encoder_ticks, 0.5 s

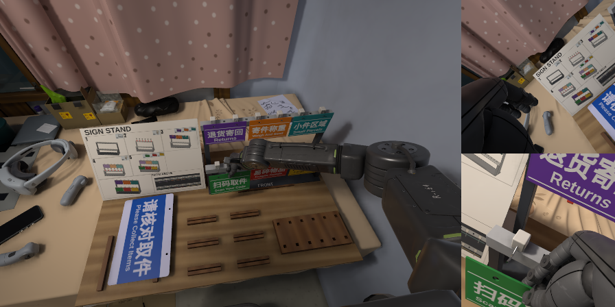R joints 64 33 -96 86 47 -42 79, 549 -67 203, -17 34 -92, 98 -1 -18, 0, tips 12 32 105, 20 42 105, 5 42 105, -8 35 48, -18 35 43. L joints 72 135 -45 141 114 -63 16, 266 386 581, 0 0 -100, -100 0 0, 81, tips 13 10 103, 18 -89 104, 3 -90 105, -11 -90 102, -24 -88 86. Torso joints 916. Base. Head -8 50. Camera 129 -9 822, 63 -9 -77, -14 -99 0
2781,2421,951,3021,2584,1573,2952,0,12,32,105,20,42,105,5,42,105,-8,35,48,-18,35,43,2871,3580,1535,3653,3340,1326,2226,81,13,10,103,18,-89,104,3,-90,105,-11,-90,102,-24,-88,86,916,0,0,2048,1956,2617

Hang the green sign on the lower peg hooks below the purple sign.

2782,2415,951,3009,2589,1576,2946,0,14,48,98,18,35,102,4,35,101,-8,35,48,-18,35,43,2871,3580,1535,3653,3341,1326,2226,81,13,10,103,18,-89,104,3,-90,105,-11,-90,102,-24,-88,86,916,0,0,2048,1956,2617
